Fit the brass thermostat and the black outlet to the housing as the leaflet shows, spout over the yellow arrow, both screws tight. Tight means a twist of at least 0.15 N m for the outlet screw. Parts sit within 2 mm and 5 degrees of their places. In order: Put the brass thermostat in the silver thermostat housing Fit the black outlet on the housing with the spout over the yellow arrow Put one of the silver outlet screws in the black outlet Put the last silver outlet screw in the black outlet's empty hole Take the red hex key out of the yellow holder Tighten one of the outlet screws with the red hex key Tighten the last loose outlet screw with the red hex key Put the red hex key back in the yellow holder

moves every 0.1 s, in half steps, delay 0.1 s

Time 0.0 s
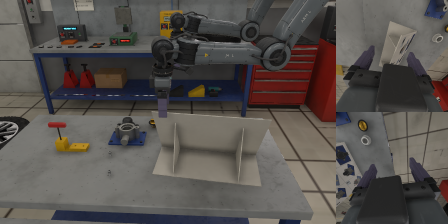C528 R510600572500600500506500600093e599561581 L495605451500600500506500600094e585558458

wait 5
Le494496508
hold
L500492500
L500484500
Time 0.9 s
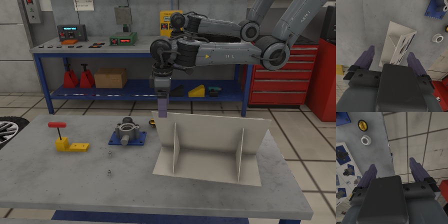C528 R510600572500600500506500600093e599561581 L495605451500600500506500600094e584557459

L500486500
L500494500
hold
hold
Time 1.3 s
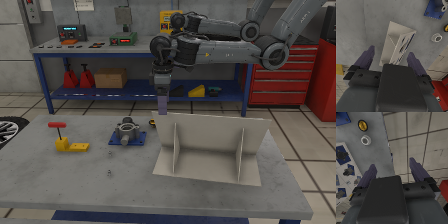C528 R510600572500600500506500600093e599561581 L495602451500600500506500600094e584557459

B500500499
B499501494
B498502487
B497504479
B496505472
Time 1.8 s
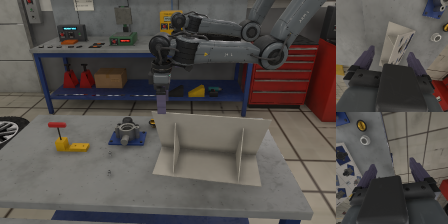C528 R511600574500600500508500600093e601561581 L494602452500600500508500600094e583557460

B495506465
B495508457
B494509451
B493510445
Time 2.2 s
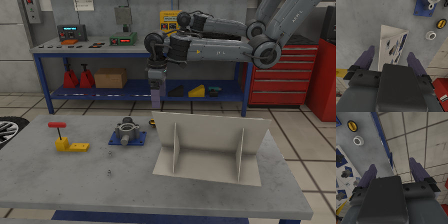C528 R520600585500600500519500598093e609561582 L489602466500600500519500598094e578557463

B492511439
B491512435
B491513430
B491513426
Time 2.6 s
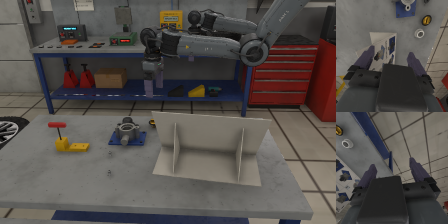C528 R534600598500600500534500594093e624561581 L485602486500600500534500594094e572557470

B491514423
B490515421
B489515420
B489515419
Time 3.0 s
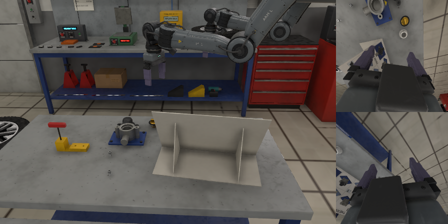C528 R561600616499600500557500582093e641561576 L484602520500600500557500582094e565557481

B490515418
B490515418
B490515420
B490514423
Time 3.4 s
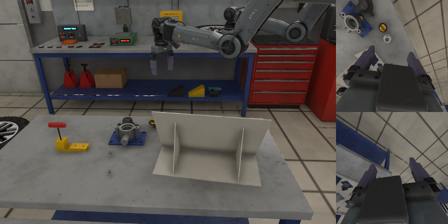C528 R587600624499600500574500567093e659561567 L491602548500600500574500567094e561557494

B491514425
B491513428
B492512432
B492511437
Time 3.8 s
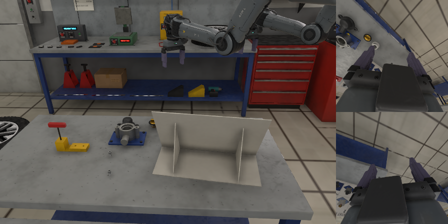C528 R619600627499600500589500546093e672561554 L507602578500600500589500546094e560557506

L500500500 B492511443
B493510448
B494508454
B495507460
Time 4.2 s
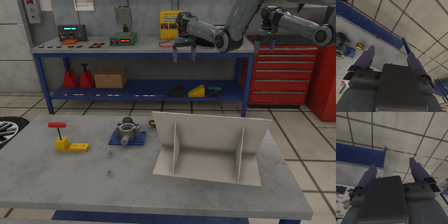C528 R641600623500600500596500529093e680561543 L522602596500600500596500529094e561557515

B496506467
B497504475
B498503483
B498502490
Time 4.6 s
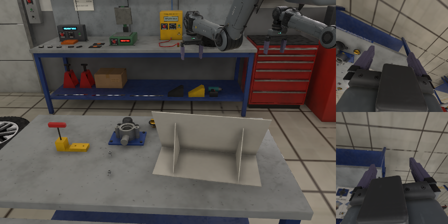C528 R654600620500600500598500519093e684561536 L532602605500600500598500519094e563557521

hold
hold
hold
hold
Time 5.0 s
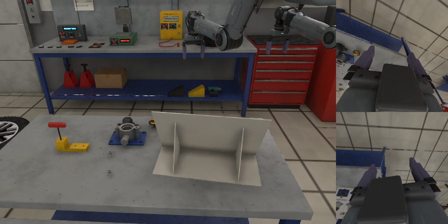C528 R656600619500600500599500517093e685561534 L534602606500600500599500517094e563557521

hold
L483504480500482500460
R500500500502500501500 L465508458500464500460
R498500499 L455512443500446500460
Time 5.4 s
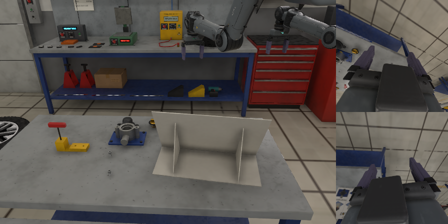C528 R656600619500600500599500517093e685561534 L532603603500600500597500526094e563558520

R500500500502500501500 L453512442500432500500
R499498502504500502500 L452512444500426500500
R500500500 L456512446500424500460
R500500500502500501500 L458512450500424500467
